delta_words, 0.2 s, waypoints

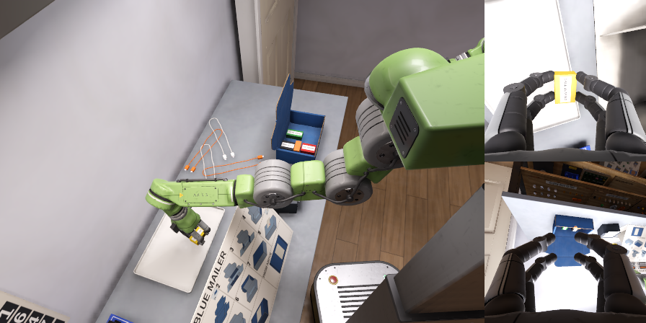R 557 779 889, -74 67 6, -8 0 -100, 28, tips 18 -22 146, 18 22 146, -18 22 146, -18 -22 146. L -235 944 432, 18 98 -3, 83 -17 -54, 29, tips 18 22 146, 18 -22 146, -18 -22 146, -18 22 146. Base. Camera 1036, -7 79 61, 100 9 0

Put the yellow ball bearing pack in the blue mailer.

R left 1 near 1 tipaway 0 open 1t500499500i500501500m500500500r500500500 L right 21 up 18 away 37 tipnear 1 cw 17 tipleft 1 close 14t500486495i500524490m500523490r500477491 B500501500
